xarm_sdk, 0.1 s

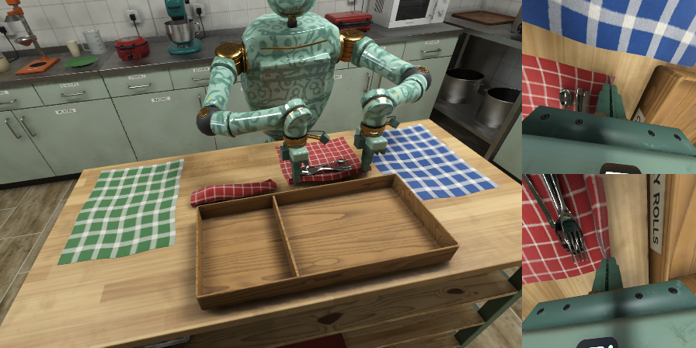R 552 -110 37, 7 1 -100, 100 -1 7, 2. L 558 124 36, 7 -1 -100, 100 -3 7, 2. Base. Camera 1196 -319 606, -77 11 -63, 20 98 -6
right.set_servo_cartesian([552.0, -110.3, 37.2, 175.7, -0.6, 89.2])
right.set_gripper_position(17)
left.set_servo_cartesian([557.8, 123.7, 36.0, 176.0, 0.3, 88.2])
left.set_gripper_position(13)
base.move(0.0, 0.0, 0.0)

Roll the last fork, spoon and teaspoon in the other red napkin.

right.set_servo_cartesian([542.5, -110.7, 48.0, 172.2, -0.6, 89.3])
right.set_gripper_position(42)
left.set_servo_cartesian([548.1, 124.0, 47.2, 172.4, 0.1, 88.1])
left.set_gripper_position(0)
base.move(0.0, -0.1, 0.0)
